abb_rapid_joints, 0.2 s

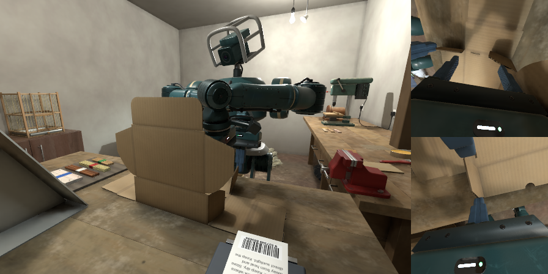R joints 92 -10 -93 77 -94 87 -92, 411 140 63, 12 -1 -99, -1 -100 1, 0. L joints 91 19 -88 61 -83 102 -52, 545 131 91, -19 2 -98, 98 -7 -19, 90. Torso joints 327. Base. Camera 971 302 298, -87 -44 -23, -45 89 -1
T_ROB_R: MoveAbsJ [92.3,-9.9,-93.1,77.2,-93.9,87.2,-92.0], vmax, fine, tool0;
T_ROB_R: g_MoveTo 0.0;
T_ROB_L: MoveAbsJ [91.3,19.1,-88.0,60.7,-83.5,101.6,-51.7], vmax, fine, tool0;
T_ROB_L: g_MoveTo 90.0;
Set_torso [326.8];
Set_base [0.0,0.0,0.0];

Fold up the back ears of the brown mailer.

T_ROB_R: MoveAbsJ [93.9,-9.9,-93.3,75.5,-95.4,86.8,-93.5], vmax, fine, tool0;
T_ROB_L: MoveAbsJ [90.4,18.3,-88.4,58.5,-83.0,102.2,-52.9], vmax, fine, tool0;
T_ROB_L: g_MoveTo 90.2;
Set_base [0.1,0.1,0.0];
